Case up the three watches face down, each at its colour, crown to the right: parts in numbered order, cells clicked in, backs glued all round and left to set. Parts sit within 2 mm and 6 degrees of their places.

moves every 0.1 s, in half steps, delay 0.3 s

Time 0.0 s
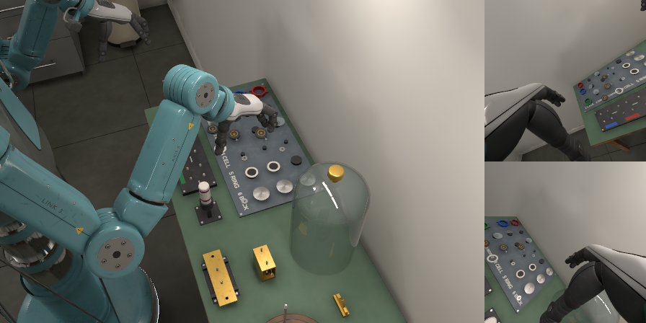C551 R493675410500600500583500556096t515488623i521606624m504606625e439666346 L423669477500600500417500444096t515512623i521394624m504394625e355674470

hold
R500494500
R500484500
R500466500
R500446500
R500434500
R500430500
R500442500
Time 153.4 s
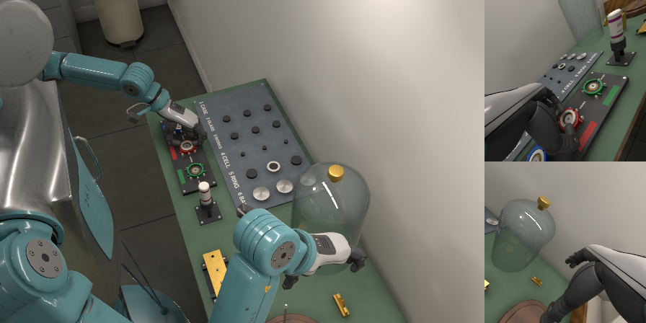C551 R525684340500600500594500533096t515488623i521606624m504606625e472687291 L453735457499599486400500503016t518475606i517432608m506456564e360681484

L500500500t499498499i500503500
Lt499499500i500501500
Lt500501500i500499500
Lt500502500i500498500
Lt500503500i500497500
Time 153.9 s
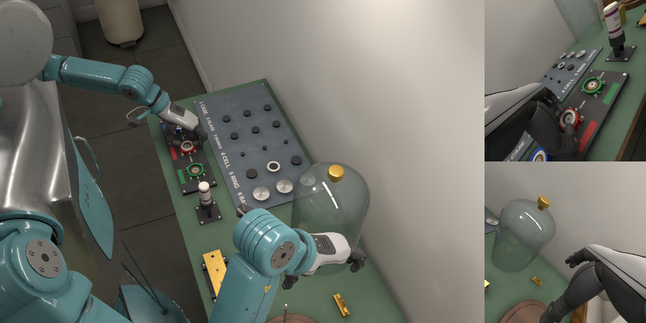C551 R525684340500600500594500533096t515488623i521606624m504606625e472687291 L454735457500600491400500503016t518475607i517432608m506456564e360683483

Lt500503500i500497500
Lt500503500i500497500
Li499497500
hold
Li499498500
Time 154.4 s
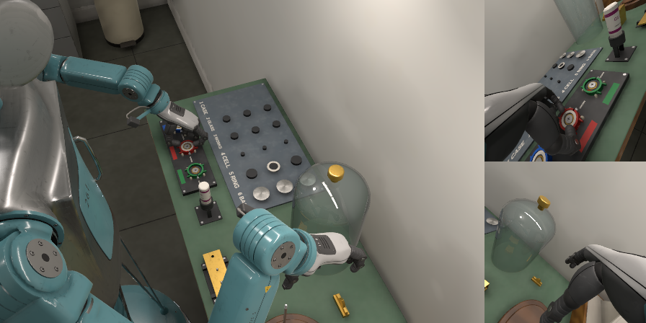C551 R525684340500600500594500533096t515488623i521606624m504606625e472687291 L454735457500600491400500503020t518478607i517430608m506456564e360683483

Lt500499500i500499500m500501504
Lt499499500i500501500m500500506
Li500501500m500501507
L500498500m500500505
L500486500
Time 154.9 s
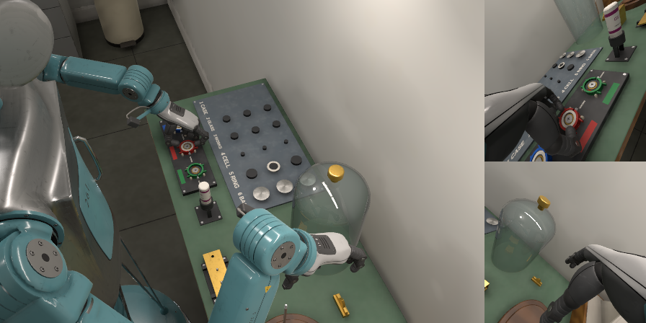C551 R525684340500600500594500533096t515488623i521606624m504606625e472687291 L454735457500600491400500503023t518479607i516427608m506456567e360683483

L506474498m500500502
L534468490502506499500
L563470482503512500500m500500501
L585482474503518500500
L597494469504520499500
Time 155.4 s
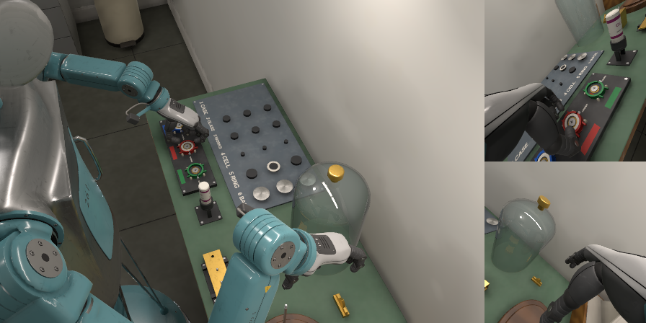C551 R525684340500600500594500533096t515488623i521606624m504606625e472687291 L455732457500600491400500504022t517479607i517428608m506457573e360682484

L600498467504522499500
L601498465504522499500
L602498467506522498500
L601500468505522496500
L598500468505522496500
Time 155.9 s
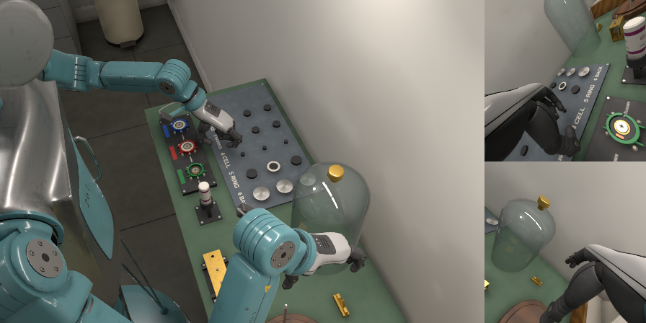C551 R525684340500600500594500533096t515488623i521606624m504606625e472687291 L479728450499600495402500521022t517479607i517428608m506457574e385690481

L594500469503522497500
L578508475503516497500
L556520482502510499500
L528528493502504499500
L509528498
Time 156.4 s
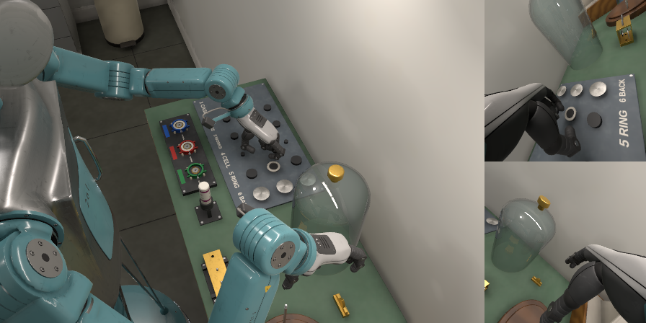C551 R525684340500600500594500533096t515488623i521606624m504606625e472687291 L505729441500600499409500541022t517479607i517428608m506457574e413690472

L500518500
hold
hold
L498500501
hold
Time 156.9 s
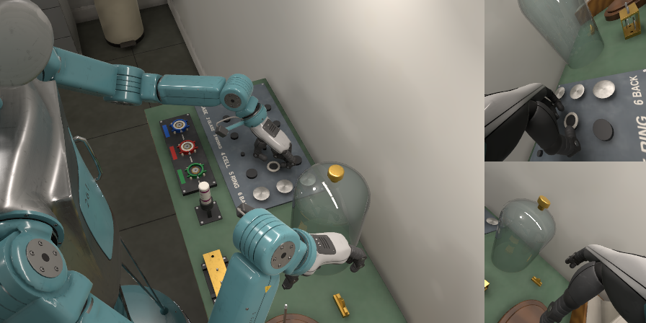C551 R525684340500600500594500533096t515488623i521606624m504606625e472687291 L511734439500600500410500544022t517479607i517428608m506457574e420689467

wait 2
L500508500
L500514500
L502516499
L502514499
L500510500
hold
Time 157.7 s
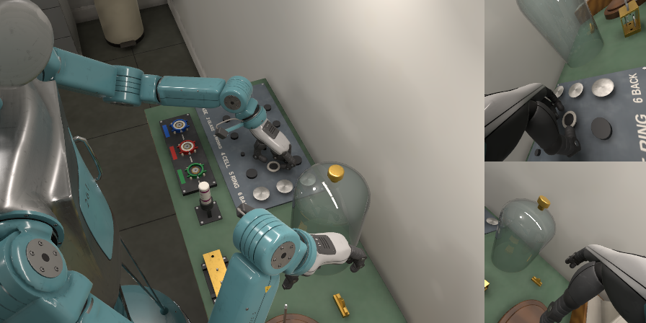C551 R525684340500600500594500533096t515488623i521606624m504606625e472687291 L511736440500600500410500543022t517479607i517428608m506457574e420689467

hold
Lt500497500i500503500
Lt501495500i501505500
Li501505500
Li501505500
Lt500502500i500501500
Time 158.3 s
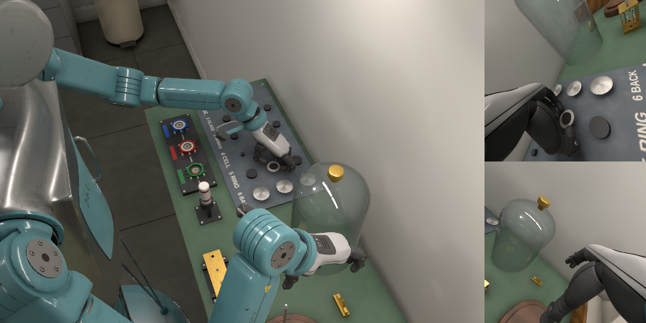C551 R525684340500600500594500533096t515488623i521606624m504606625e472687291 L511738439500600500410500543020t517477607i517429608m506457574e420690466

Lt499500499i500503499m500500499
Lt499498498i500503498m500500497
Lt500496499i500504499
Lm500500497
Lm500500497
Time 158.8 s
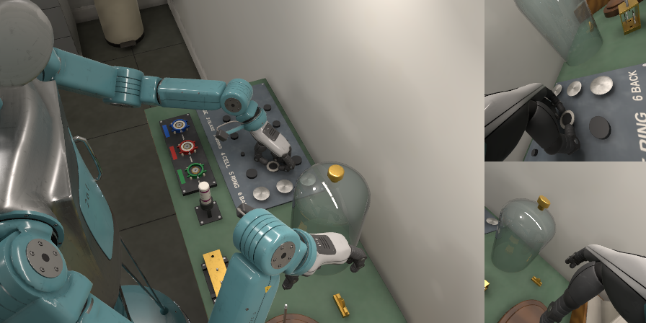C551 R525684340500600500594500533096t515488623i521606624m504606625e472687291 L511738439500600500410500543017t517476606i517433608m506457573e420690466

Lm500500497
Li501504498m500500497
L500494500
L499484498m500500497
L492466499
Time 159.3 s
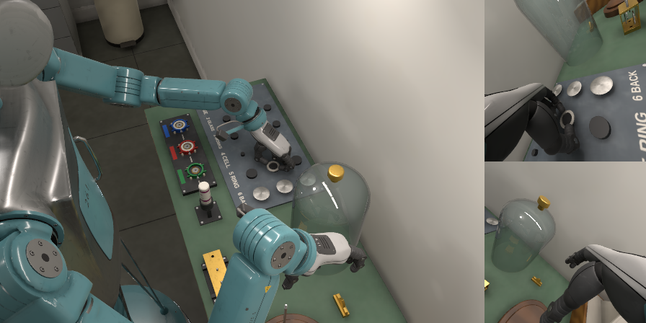C551 R525684340500600500594500533096t515488623i521606624m504606625e472687291 L511738440500600500410500543016t517475607i517432608m506457568e420690466

L476452499
L441462497496500501500
L405482496493496504500
L388496494491496505500
L386500494491496505500
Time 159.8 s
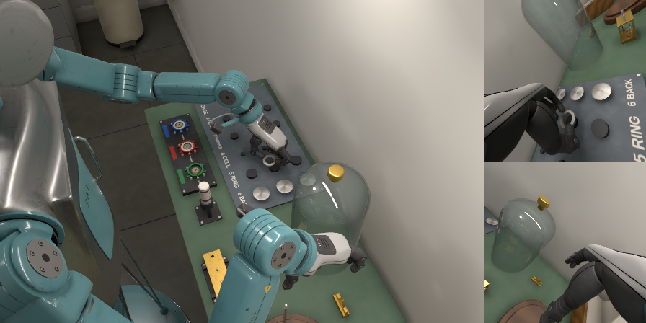C551 R525684340500600500594500533096t515488623i521606624m504606625e472687291 L507730439501600500410501543016t517475607i517433608m506457565e418689469

L386502494489496506500
L388502494489494506500e398496525
L395502496491496505500e403490521
L410506494493496504500e416482518
L445516496e445486509
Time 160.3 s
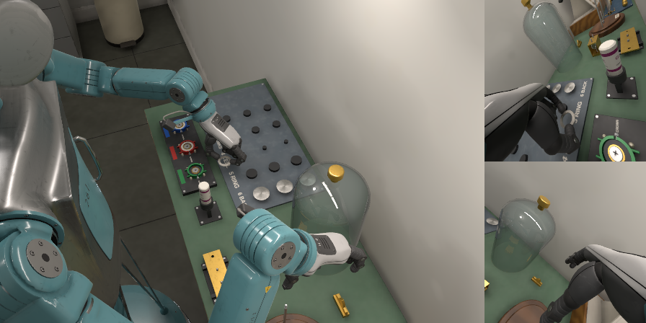C551 R525684340500600500594500533096t515488623i521606624m504606625e472687291 L477729438497600492408501540016t517475607i517433608m506457565e394692478

L476526499e476498499
L493520501e493502498
Le499502498
hold
L500500500498500501500
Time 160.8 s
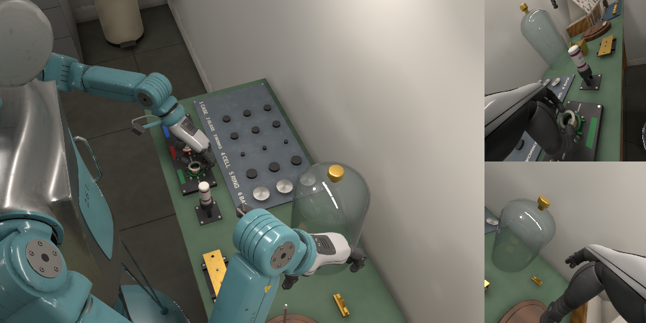C551 R525684340500600500594500533096t515488623i521606624m504606625e472687291 L461733436495599487407501537016t517475607i517433608m506457565e375689481

hold
hold
hold
L500508500496500501500
L501514502491500505500
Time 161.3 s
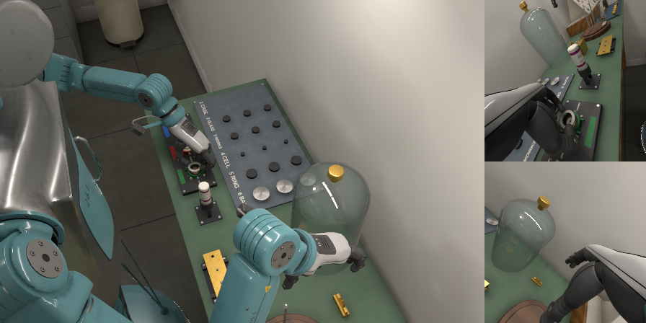C551 R525684340500600500594500533096t515488623i521606624m504606625e472687291 L461733436495599487407500537016t517475607i517433608m506457565e375689481

L501512504493500504500
L501508502
L500506500504500499500
L499504498512500495500
L499502498516500492500
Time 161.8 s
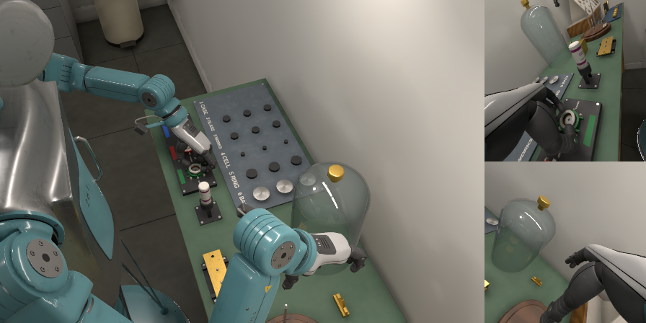C551 R525684340500600500594500533096t515488623i521606624m504606625e472687291 L461735437493598482407500537016t517475607i517433608m506457565e375689481

L499502498518500493500
hold
hold
hold
Lt500498499i500503499m500499500
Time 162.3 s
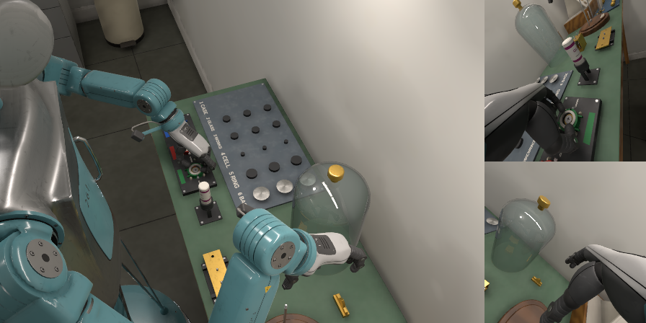C551 R525684340500600500594500533096t515488623i521606624m504606625e472687291 L461735437498600494407500537016t517475607i517432608m506457565e374690480

Lt500499500i500501500
Lt500501500i500499500m500501500
Lt500502500m500501500
Lt500503500i500497500
Lt500503500i500496500
Lt499503500
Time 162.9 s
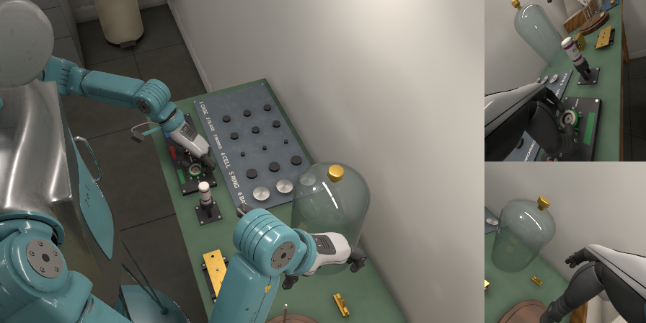C551 R525684340500600500594500533096t515488623i521606624m504606625e472687291 L461735437498600494407500537016t517475607i517432608m506457565e374691479

Lt499503500i499497500
hold
Lt500502501i499498501
Li500500501
Lt500499500m500500502
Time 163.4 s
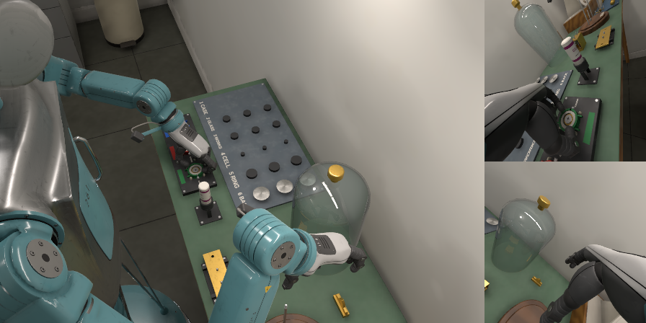C551 R525684340500600500594500533096t515488623i521606624m504606625e472687291 L461735437498600494407500537022t516479606i517428607m506457565e374691479

Lm500500506
L500498500m500500506
L500488500t500499500m500500506
L500476500502502499500i500500499
L502460493506506498500
L503448487507510496500m500499501
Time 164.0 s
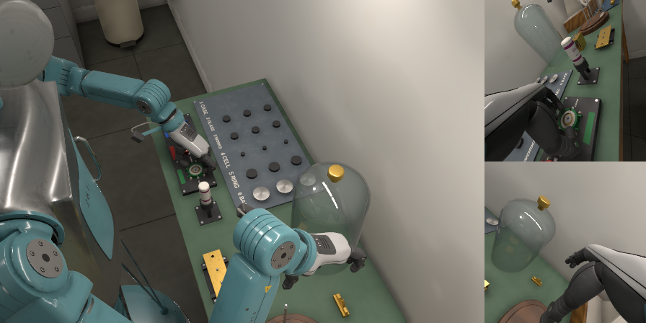C551 R525684340500600500594500533096t515488623i521606624m504606625e472687291 L461735437497600494407500537022t516480606i517428608m506457571e374691479

L503456487507512496500
L502470490506508498500m500500501
Lm500500501
L500496497500502500500
hold
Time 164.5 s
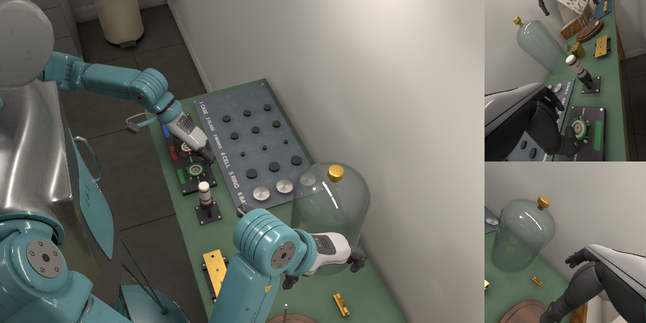C551 R525684340500600500594500533096t515488623i521606624m504606625e472687291 L461725435500600499410500544022t516479607i517428607m506456574e378689482

hold
Li500500501
Lt501502504i500496506m500500504
Lt501510513i501486515m499495523
Lt501522517i503475516m498472544
Lt500529511i505474509m498448543
Lt501523504i506483502m499448526
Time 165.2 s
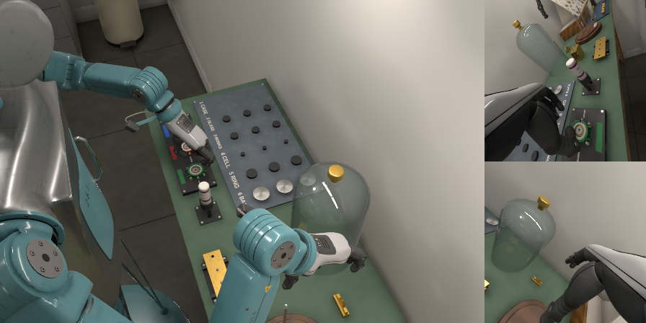C551 R525684340500600500594500533096t515488623i521606624m504606625e472687291 L461724435500600500411500545023t517479607i517427609m506457575e379689482

Lt498512499m503463507
Li503498499m503482500
Lt498501500
L500498500t499495501i500502501m500504500
L502486496t499490501i500505500m500511500
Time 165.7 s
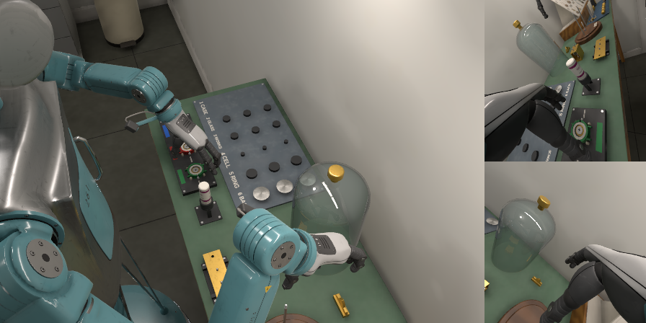C551 R525684340500600500594500533096t515488623i521606624m504606625e472687291 L461724435500600500411500545096t517511623i523395624m505401626e379689482

L504472492t499485501i500510500m500512500
L507448481t500487500i500511500m500512500
L508430472t500489500i500510500m500512500
L509434467t500488500i500511500m500512500
L509450464t500486500i500510500m500512500
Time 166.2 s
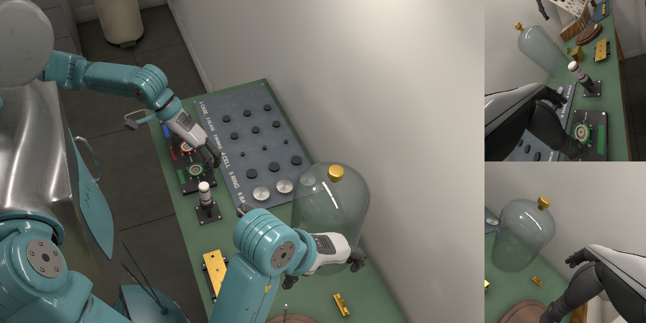C551 R525684340500600500594500533096t515488623i521606624m504606625e472687291 L462721434500600500411500545083t515502625i524403626m506404625e381689482

L510468465500502500500t500488500i500510500m500512500
L510480468500504500500t500490500i500511500m500511500
L510490468t500498500i500507500m500505500
L509496467500504500500t500498500i500506500m500503500
L509500467500504500500t500498499i500503499m500502499
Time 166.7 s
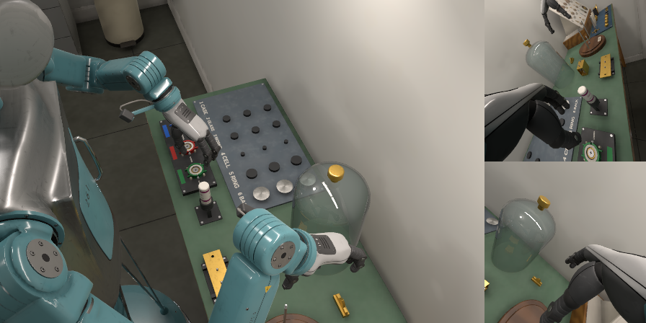C551 R525684340500600500594500533096t515488623i521606624m504606625e472687291 L464706425500600500411500545046t515482624i524420626m506423625e395691479

L509500467500504500500t501488497i500507498m500507498
L512498467500504500500t500499500i500502500m500501500
L512500467500504500500t501493499i500505500m500503500
L510500465500504500500t499505501i500498501m500497501
L509500467500504500500
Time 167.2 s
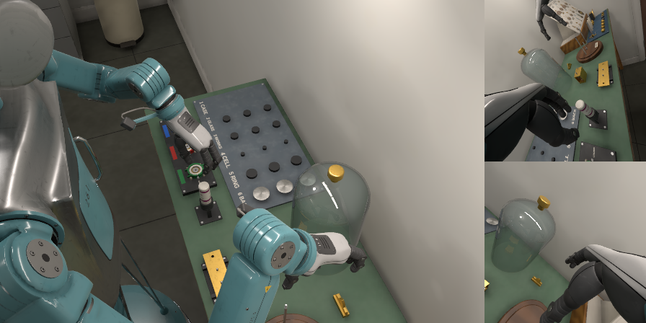C551 R525684340500600500594500533096t515488623i521606624m504606625e472687291 L467705416500600500412500548030t515475624i524430625m506431624e403693473

L506506476
L504514486
L502512493
L500504497
hold
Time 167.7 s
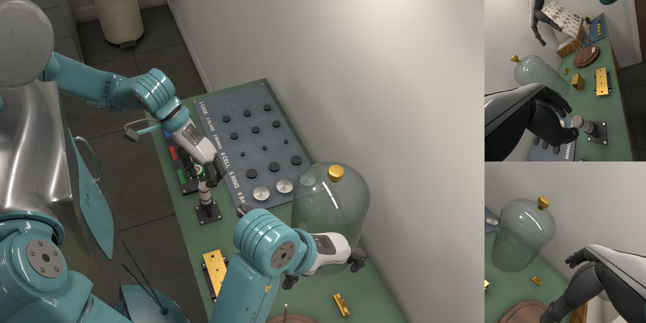C551 R525684340500600500594500533096t515488623i521606624m504606625e472687291 L469705408500600501414500551031t515476624i524430626m506430625e409695467

hold
hold
L500510500
L500522500
L500536500
L500542500
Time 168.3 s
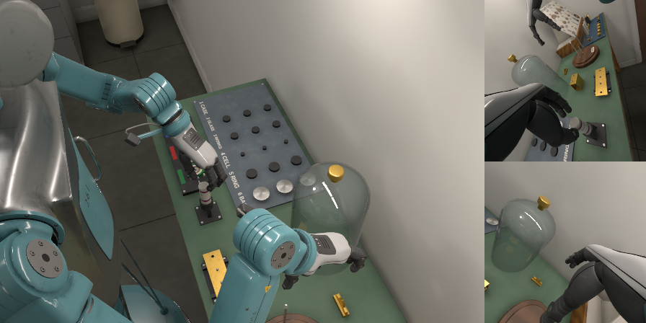C551 R525684340500600500594500533096t515488623i521606624m504606625e472687291 L469707407500600500414500551032t515477624i524430626m506430625e409695467

L500542500
L500536500
L500530500
L500522500
L500512500
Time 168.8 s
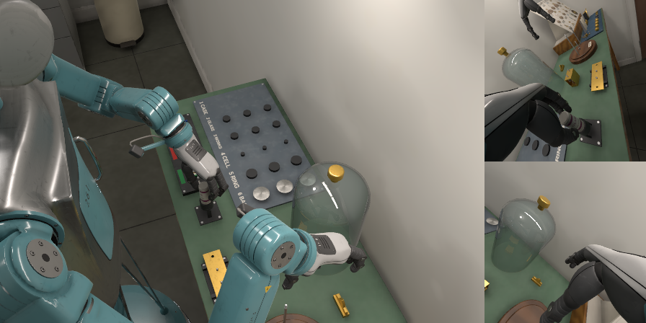C551 R525684340500600500594500533096t515488623i521606624m504606625e472687291 L469716407500600500414500551032t515477624i524430626m506430625e404697467

hold
hold
Lt500498500i500503500m500502500
Lt500492500i500509500m500508500
Lt500489500i500506500m500510500
Li500506499m500505500
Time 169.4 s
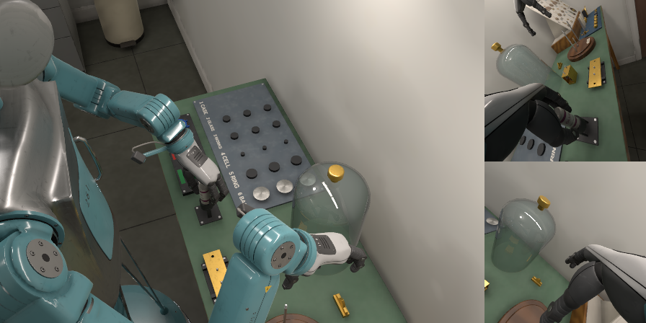C551 R525684340500600500594500533096t515488623i521606624m504606625e472687291 L470720407500600500414500551032t515477624i524430626m506430625e401698467

Lt500501500i500502499m500502500
Lt501496499i499505499m500502499
Lt502488496i499508498m500506497
Lt502482494i499510497m499507496
Lm499506497
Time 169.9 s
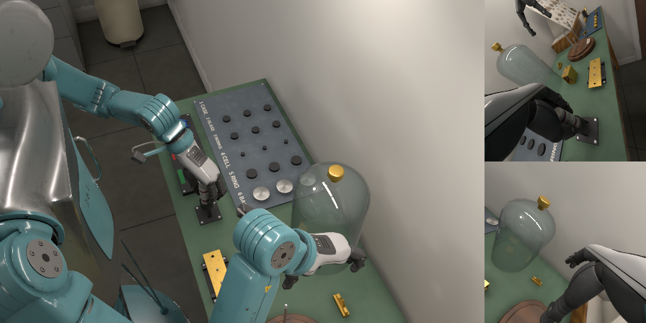C551 R525684340500600500594500533096t515488623i521606624m504606625e472687291 L470720407500600500414500551019t514471625i524437625m506437625e401698467

Lt502483495i498511497m500507498
Lm500507498
hold
hold
L500492500
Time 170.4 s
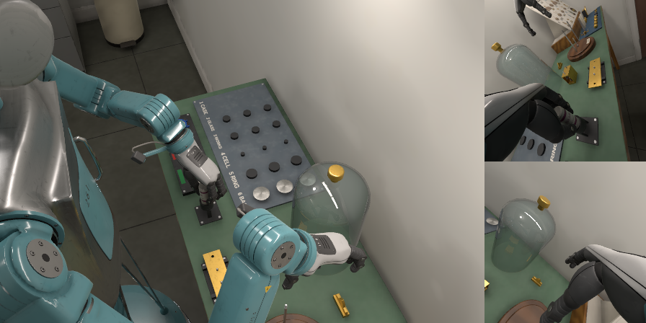C551 R525684340500600500594500533096t515488623i521606624m504606625e472687291 L470720407500600500414500551016t515469624i524438626m506439625e401698467

L500482500
L500472500
L500462500
L499442506
L498430520
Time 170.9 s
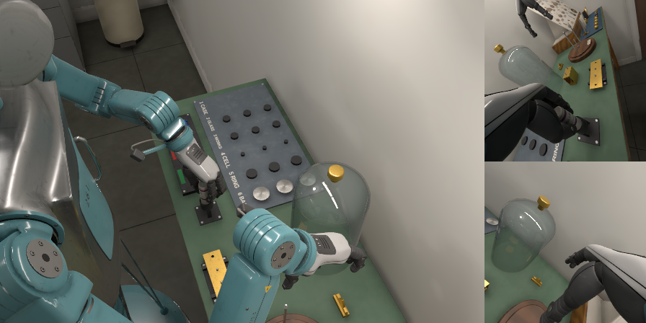C551 R525684340500600500594500533096t515488623i521606624m504606625e472687291 L470718407500600500414500551016t515469624i524438626m506439625e402698467

L494454552
L489490584
L487518597
L487530594
L490536581e424476540
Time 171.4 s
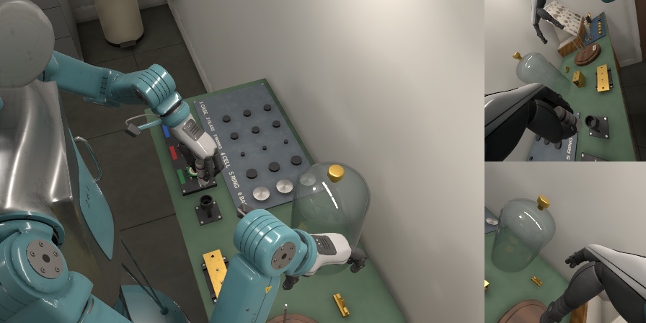C551 R525684340500600500594500533096t515488623i521606624m504606625e472687291 L469705415500600500414500551016t515469624i524438626m506439625e406694471

L491538567500500500500e438480526
L493530545e459488516
L496522524
L499510508
L500504503
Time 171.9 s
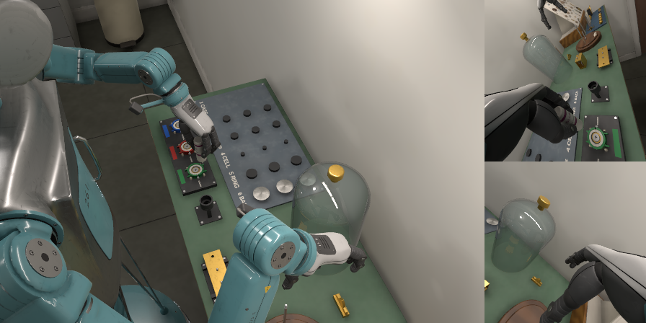C551 R525684340500600500594500533096t515488623i521606624m504606625e472687291 L466714436500600500414500551016t515469624i524438626m506439625e387687484

hold
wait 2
L499504498
L499510498
L497512500
L497508505
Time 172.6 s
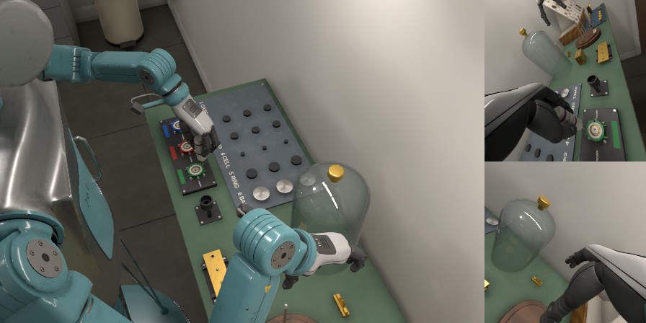C551 R525684340500600500594500533096t515488623i521606624m504606625e472687291 L465716439500600500414500551016t515469624i524438626m506439625e384686485

L493502511
L490500513
L486500512
L484500508
L481500505
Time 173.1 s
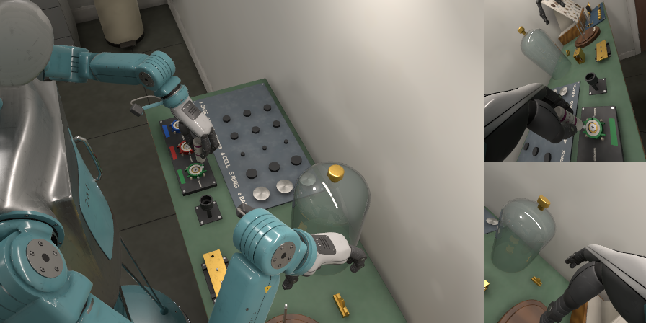C551 R525684340500600500594500533096t515488623i521606624m504606625e472687291 L464718439500600500414500551016t515469624i524438626m506439625e383686485

L480500501
L482500497
L482500494
L484500490i498512496m500505498
L486500486
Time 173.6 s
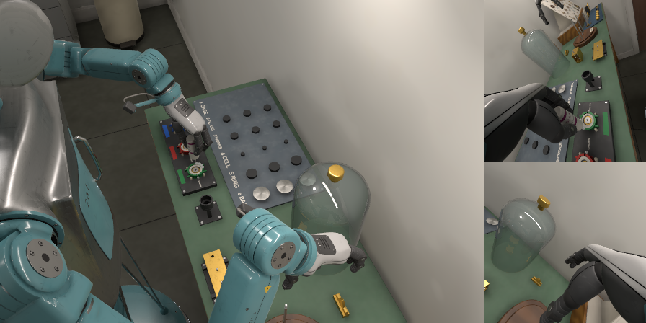C551 R525684340500600500594500533096t515488623i521606624m504606625e472687291 L460718441500600500414500551016t515469624i524438626m506439625e377683487

L492500484
L495500481
L499500480
L502500480
L506498482
